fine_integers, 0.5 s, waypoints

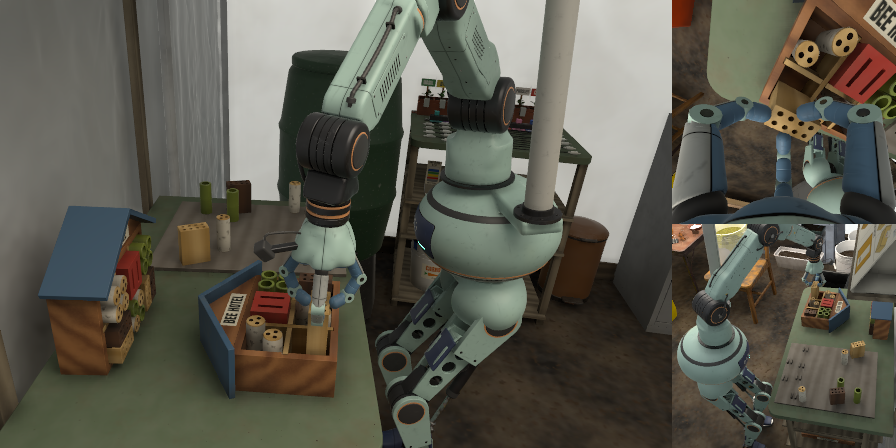R 345 467 136, 2 -1 -100, -14 -99 0, 32, tips 0 -24 132, 21 12 133, -21 12 132. Base. Camera 407 1110 581, -11 -90 -43, -99 9 7
34533,46656,13647,31291,-2137,260,3211,0,-2393,13245,2142,1163,13265,-2088,1157,13247,0,0,0

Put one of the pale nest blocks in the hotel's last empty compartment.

34203,46711,9305,31287,-2138,260,1694,0,-2136,13113,1153,939,12766,-1204,913,12759,-11,-7,0
